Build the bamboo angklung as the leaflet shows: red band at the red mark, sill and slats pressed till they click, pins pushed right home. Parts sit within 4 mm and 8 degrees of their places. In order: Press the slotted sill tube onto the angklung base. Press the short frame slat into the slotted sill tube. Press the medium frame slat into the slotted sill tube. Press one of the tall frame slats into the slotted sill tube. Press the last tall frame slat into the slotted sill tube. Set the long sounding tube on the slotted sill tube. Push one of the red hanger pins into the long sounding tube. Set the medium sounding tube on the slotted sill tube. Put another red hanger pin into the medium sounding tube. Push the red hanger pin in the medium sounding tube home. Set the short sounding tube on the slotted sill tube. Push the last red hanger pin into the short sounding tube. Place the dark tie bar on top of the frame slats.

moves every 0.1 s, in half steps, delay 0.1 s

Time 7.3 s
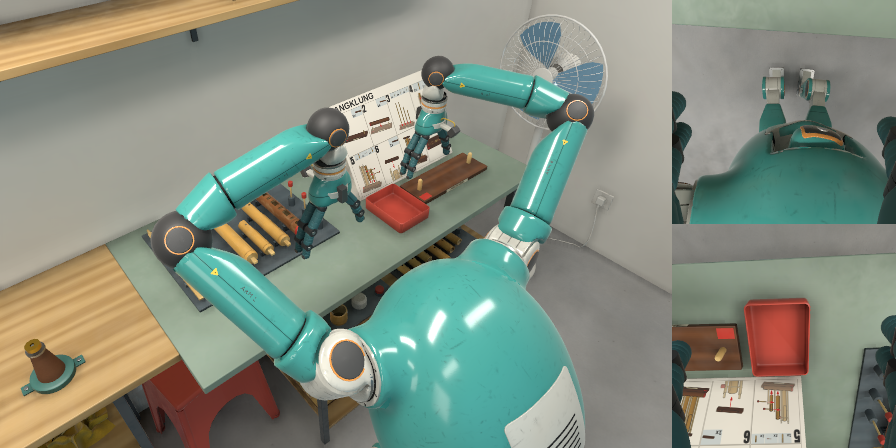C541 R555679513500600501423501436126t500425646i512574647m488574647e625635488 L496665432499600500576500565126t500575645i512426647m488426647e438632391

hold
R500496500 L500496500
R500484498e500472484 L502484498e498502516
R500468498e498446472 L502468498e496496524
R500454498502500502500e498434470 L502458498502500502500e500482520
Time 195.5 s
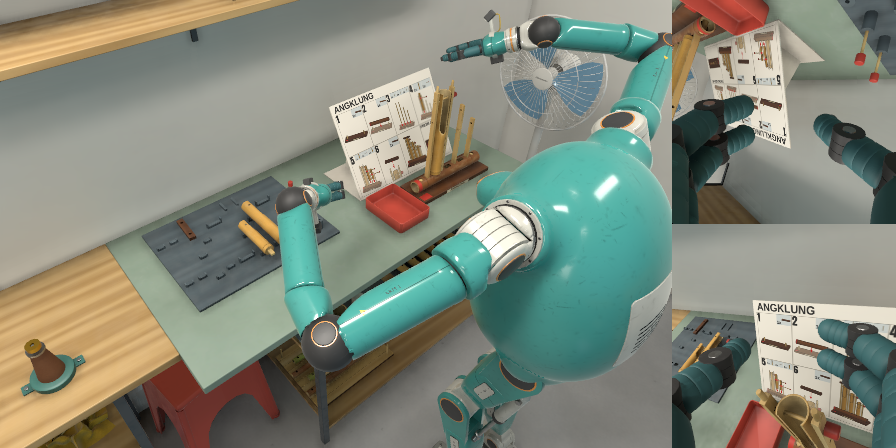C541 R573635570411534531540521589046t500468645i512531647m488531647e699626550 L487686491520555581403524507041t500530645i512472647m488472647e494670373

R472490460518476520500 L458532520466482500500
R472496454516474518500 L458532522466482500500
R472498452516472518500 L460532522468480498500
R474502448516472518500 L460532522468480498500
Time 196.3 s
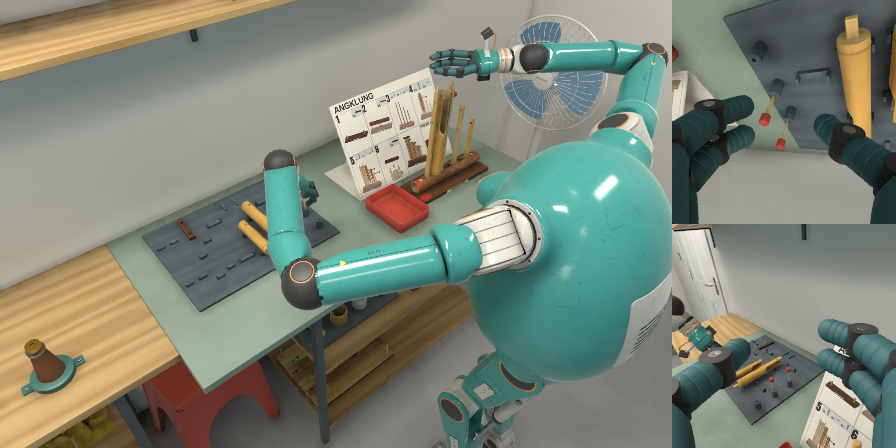C541 R562635548400505495495504600046t500468645i512531647m488531647e695635554 L469702500503588548407521468041t500530645i512472647m488472647e485665401

R502512452508466512500 L462534522468480500500
R512514460506464510500 L462534520468482500500
R520518464504464506500 L464536520466482500500
R526522472502464502500 L464534522468480500500
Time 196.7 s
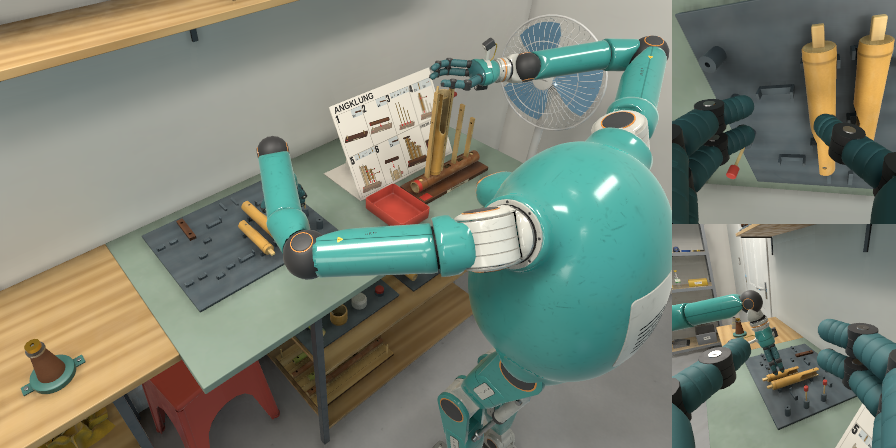C541 R564637539404499472472498596046t500468645i512531647m488531647e694630554 L461708503499596528413513453041t500530645i512472647m488472647e485664414

R528524480500466500500 L466534520470480500500
R526522488500470498500 L472530516474484500500
R522518492498474498500 L476526514478486500500
R516514496498480498500 L482520510482490500500
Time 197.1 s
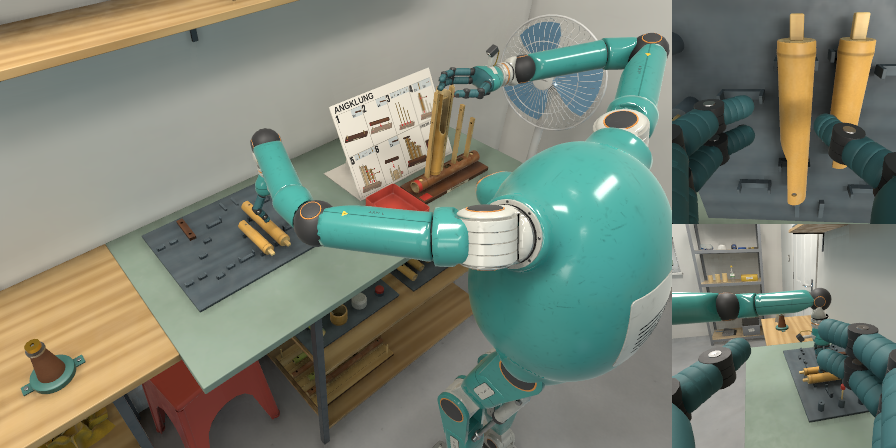C541 R570641534413499450451498587046t500468645i512531647m488531647e694628553 L454715507498600507420502440041t500530645i512472647m488472647e489662434

R512510498500488498500 L488514508488492502500
R508504498500494500500 L492506504494496502500
R502502498500498500500 L498502500
hold
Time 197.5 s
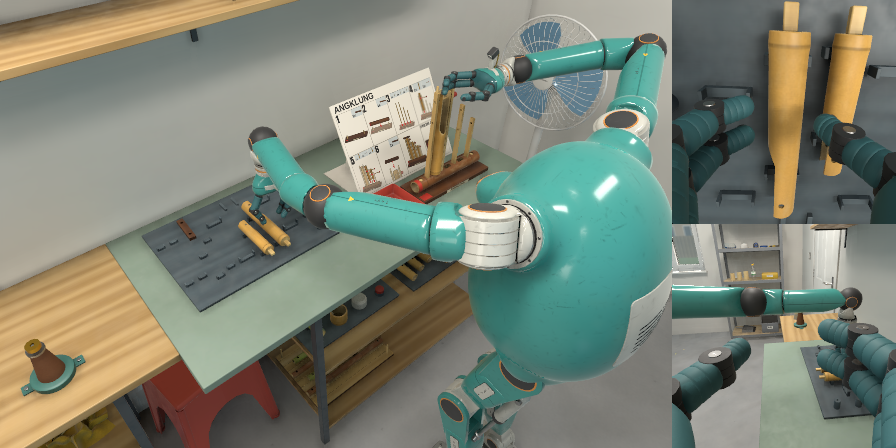C541 R573643533417499444444499583046t500468645i512531647m488531647e693629554 L452718508498600499423498437041t500530645i512472647m488472647e493661445

hold
L498512500
L498522498502498500500
L498528498
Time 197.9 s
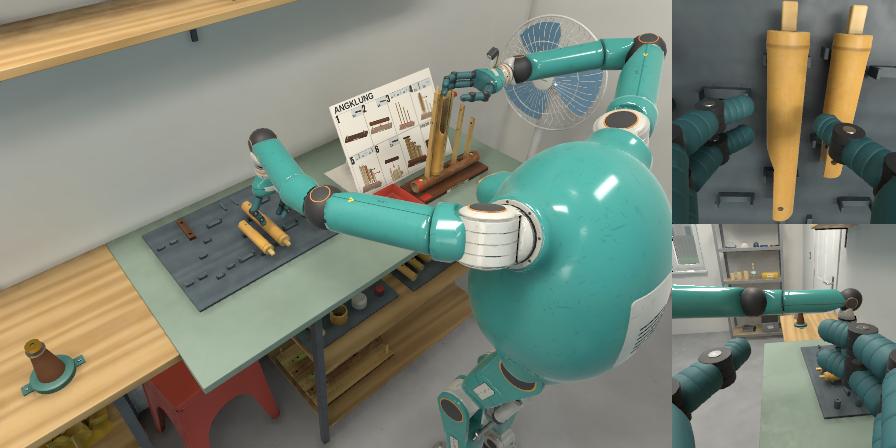C541 R572643533417499444444499583046t500468645i512531647m488531647e692629554 L452719508498600499423498437041t500530645i512472647m488472647e493661445

L496526498
L498526498
L500528500
L500528500
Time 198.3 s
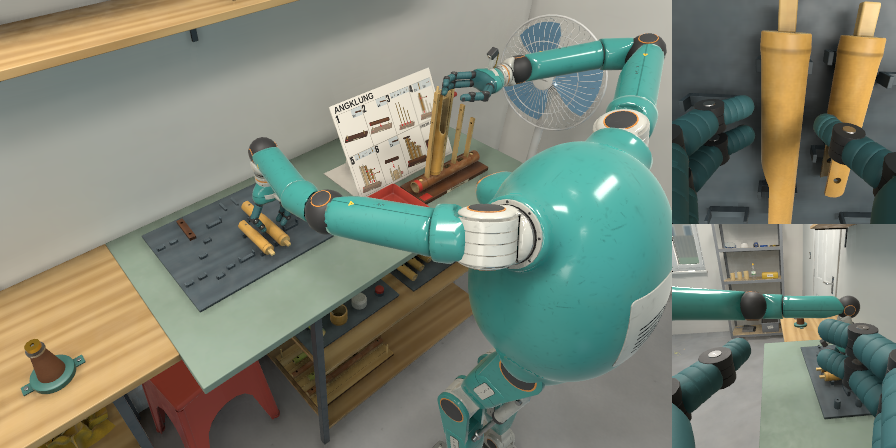C541 R572643533417499444444499583046t500468645i512531647m488531647e692629554 L451725507498600500423498436041t500530645i512472647m488472647e493664445

L500524500
L500514500
L500504500
hold
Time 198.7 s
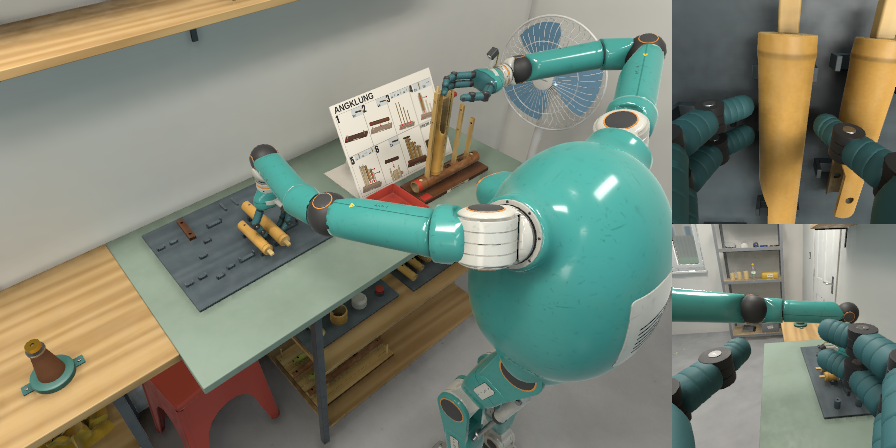C541 R572643533417499444444499583046t500468645i512531647m488531647e692629554 L451729507498600500423498436041t500530645i512472647m488472647e494666446

hold
hold
hold
L500498502
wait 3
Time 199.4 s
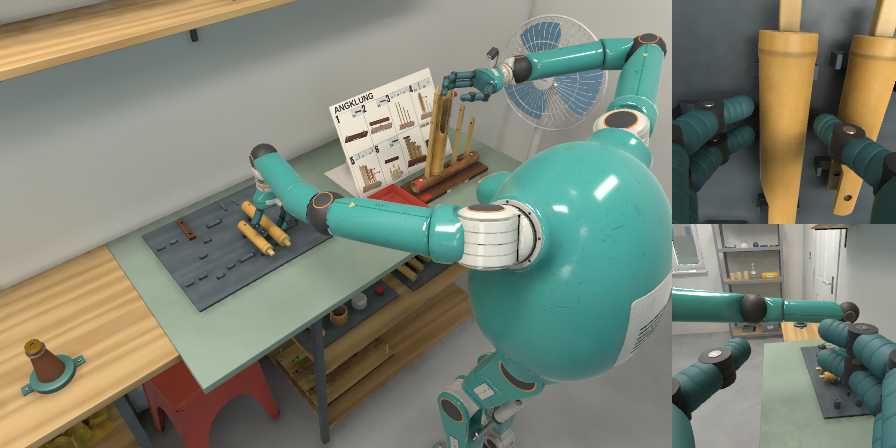C541 R572643533417499444444499583046t500468645i512531647m488531647e692629554 L451729508498600500423498436041t500530645i512472647m488472647e494666446

Lt500495500i500505500m500505500
hold
Lt500495500i500505500m500505500
Lt500495500i500505500m500505500
Lt500498500i500505500m500505500
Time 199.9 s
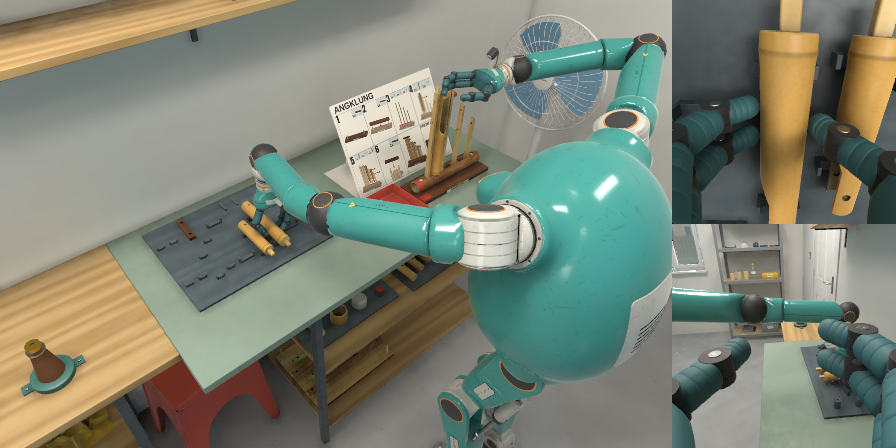C541 R572643533417499444444499583046t500468645i512531647m488531647e692629554 L451729508498600500423498436032t500525645i512476647m488476647e495666446

Lt500496499i500503499m500503499
Lt500488496i500508497m500509497
Lt500480492i500514495m500514495
Lt500478491i500515495m500516495
Li500516495m500517495
hold
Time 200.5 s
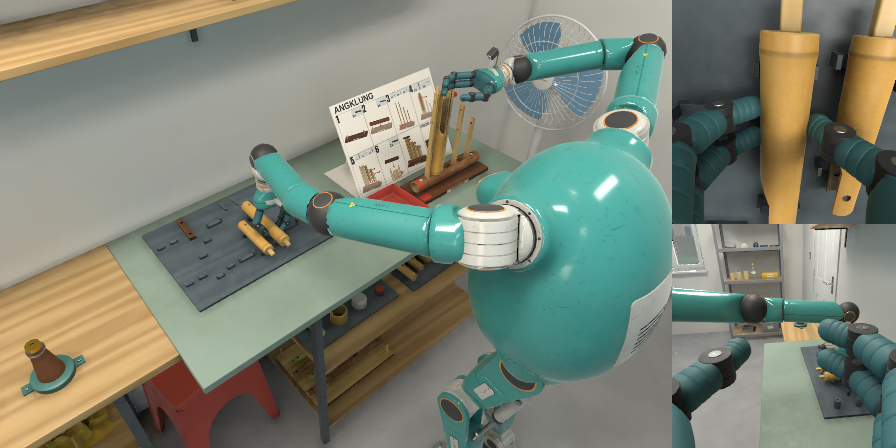C541 R572643533417499444444499583046t500468645i512531647m488531647e692629554 L451729508498600500423498436028t500523645i512478646m488478646e494666446

Lm500517494
hold
R494500496 L500494500
R484500490 L500482500
R472500480 L500472500
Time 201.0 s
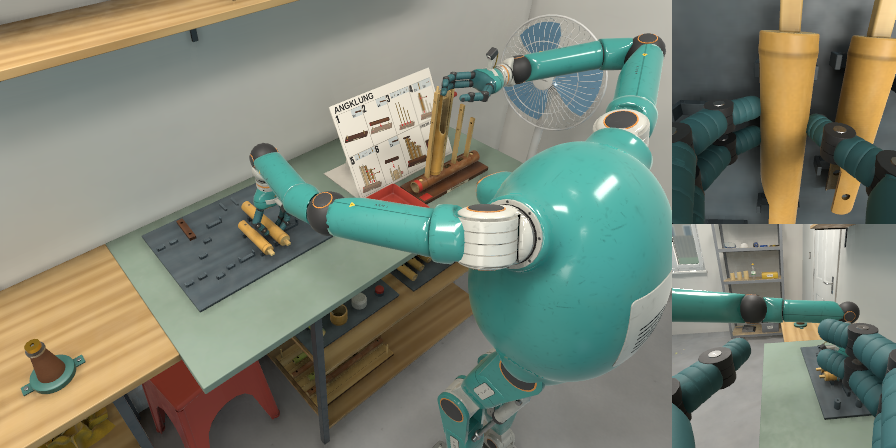C541 R571643533417499444444499583046t500468645i512531647m488531647e692629554 L451728508498600500423498436028t500523645i512478646m488478646e494666446

R462498472 L500470500
R458498470 L502474500504504500500
R460500472 L506478502510508498500
R466500476 L510478502514512496500
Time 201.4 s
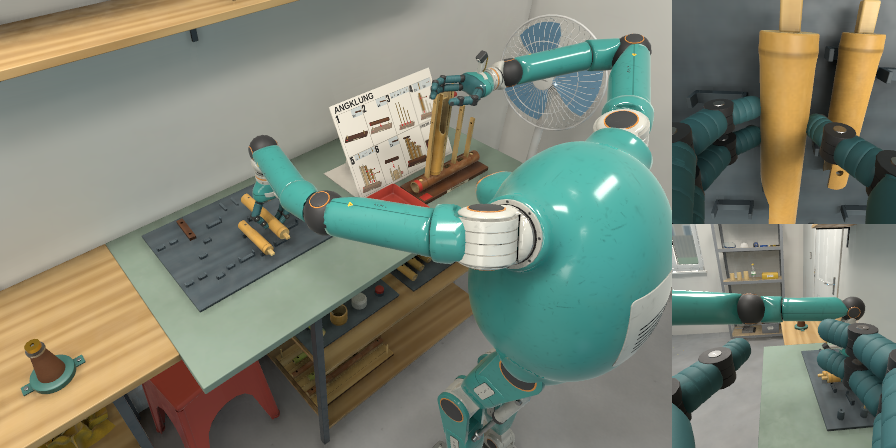C541 R563643527418499443443499582046t500468645i512531647m488531647e686630558 L452722508498600502422500438028t500523645i512478646m488478646e493664444

R474500482 L516474504518516494500
R482500488 L522470504520520494500
L528470502524522494500
L534468502526524494500e484502442
